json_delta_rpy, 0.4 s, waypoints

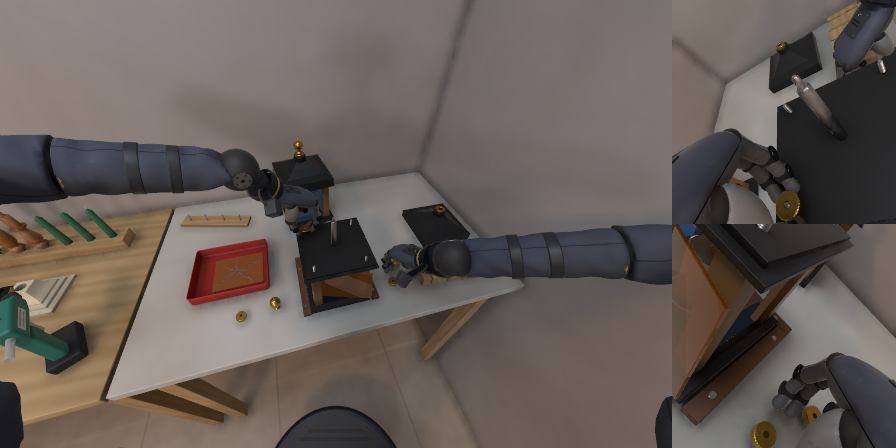R 480 -163 41, 0 0 -100, 89 46 0, 37, tips 14 21 124, 24 73 125, 7 72 125, -10 40 66, -21 40 60. L 531 79 178, 0 0 -100, -56 83 0, 18, tips 15 -30 124, 24 -63 125, 5 -63 124, -10 -43 56, -22 -42 51. Base. Head 0 45. Camera 132 1 589, 71 0 -70, 0 -100 0

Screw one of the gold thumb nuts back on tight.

{"right": {"position": {"x": -0.4, "y": -0.4, "z": 0.4}, "grip": 0.39, "thumb": {"thumb_x": 0.1, "thumb_y": -0.2, "thumb_z": 0.0}, "index": {"index_x": 0.0, "index_y": 0.1, "index_z": 0.0}, "middle": {"middle_x": 0.0, "middle_y": 0.1, "middle_z": 0.0}, "ring": {"ring_x": -0.1, "ring_y": 0.0, "ring_z": -0.4}, "little": {"little_x": -0.7, "little_y": 0.1, "little_z": -0.5}}, "left": {"position": {"x": -0.7, "y": 0.0, "z": 0.1}, "rotation": {"roll": 0.1, "pitch": 0.2, "yaw": -36.6}, "grip": 0.03, "thumb": {"thumb_x": 0.0, "thumb_y": -11.6, "thumb_z": -3.0}, "index": {"index_x": -1.2, "index_y": 6.6, "index_z": -2.0}, "middle": {"middle_x": 1.0, "middle_y": 2.9, "middle_z": -0.9}, "ring": {"ring_x": -0.2, "ring_y": 0.3, "ring_z": 0.1}, "little": {"little_x": 0.8, "little_y": 0.9, "little_z": 0.6}}, "base": {"forward": 0.1, "left": 0.0, "turn_left": 0.0}, "head": {"pan": 0.0, "tilt": 0.1}}
